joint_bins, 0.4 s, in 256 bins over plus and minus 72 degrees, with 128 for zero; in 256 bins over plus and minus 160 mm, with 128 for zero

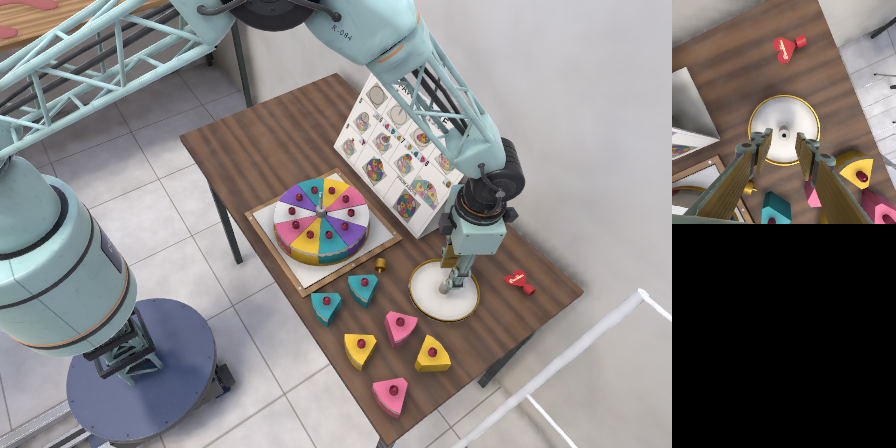R joints 35 57 83 0 40 -3, 774 -520 93, 0 0 -100, -54 -84 0, 46. Torso joints 201. Base. Camera 265 -797 971, 33 49 -80, 83 -56 0

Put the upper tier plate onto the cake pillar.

128 132 128 128 124 128 66 128 128 128 128
